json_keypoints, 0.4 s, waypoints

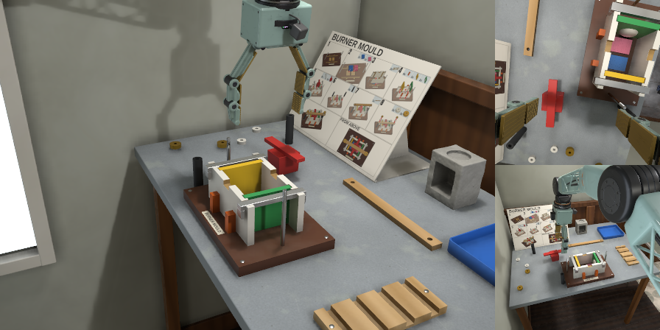R 1053 197 176, -2 9 -100, -100 -6 2, 148. Base. Camera 580 -729 571, 37 81 -45, 91 -41 0
{"arm": {"points": [1055.4, 186.0, 296.0, 1136.7, 202.0, 175.2, 968.9, 191.8, 177.8]}, "base": [0.0, 0.0, 0.000]}

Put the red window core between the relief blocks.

{"arm": {"points": [1113.3, 204.9, 253.2, 1174.8, 236.8, 136.1, 1047.2, 225.6, 136.1]}, "base": [0.1, 0.0, 0.000]}
